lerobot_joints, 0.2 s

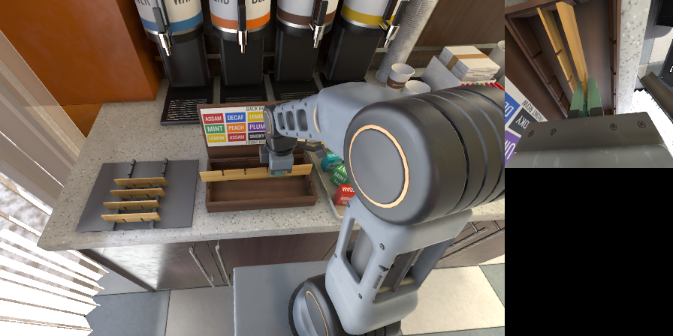R joints -11 6 125 -1 48 -78, 401 65 112, 1 -2 -100, -100 0 -1, 3. Torso joints 496. Base. Head -4 53. Camera 14 161 646, 60 -4 -80, -7 -100 0
{"j1.pos": -11.4, "j2.pos": 6.3, "j3.pos": 125.3, "j4.pos": -1.4, "j5.pos": 48.0, "j6.pos": -77.6, "grip.pos": 3, "t1.pos": 496.0, "forward.pos": 0.0, "left.pos": 0.0, "turn_left.pos": 0.0, "pan.pos": -4.1, "tilt.pos": 53.0}

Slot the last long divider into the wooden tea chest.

{"j1.pos": -9.7, "j2.pos": 8.0, "j3.pos": 127.3, "j4.pos": -2.1, "j5.pos": 44.5, "j6.pos": -78.8, "grip.pos": 0, "t1.pos": 496.0, "forward.pos": 0.0, "left.pos": 0.0, "turn_left.pos": 0.0, "pan.pos": -4.1, "tilt.pos": 53.0}
